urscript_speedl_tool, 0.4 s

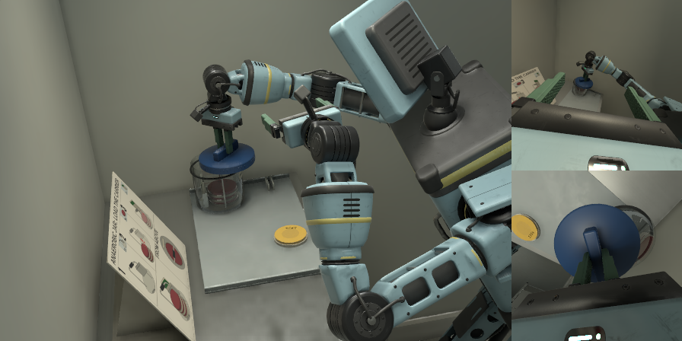R -175 893 1860, 0 100 0, -83 0 56, 20. L 20 586 1361, -32 7 95, 94 -7 32, 110. Base. Camera 1098, -5 46 88, 100 10 0

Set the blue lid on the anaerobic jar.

speedl(in_tool([-0.020, 0.061, 0.000, -0.02, 0.01, -1.84]), a=5) # right
rq_move(231) # right
speedl(in_tool([0.000, 0.000, 0.000, 0.00, 0.00, 0.00]), a=5) # left
rq_move(0) # left
set_base([0.000, 0.000, 0.000])
